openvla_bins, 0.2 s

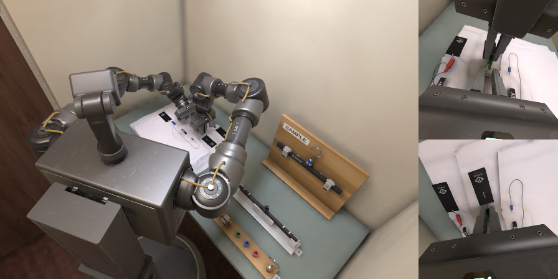R -31 -38 1273, -3 64 77, -76 48 -43, 8. L -59 -58 1303, 52 85 4, -76 48 -44, 16. Base. Camera 1005, 3 -64 -77

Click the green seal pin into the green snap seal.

127 129 131 128 128 128 0 125 124 129 128 128 128 37 128 128 128
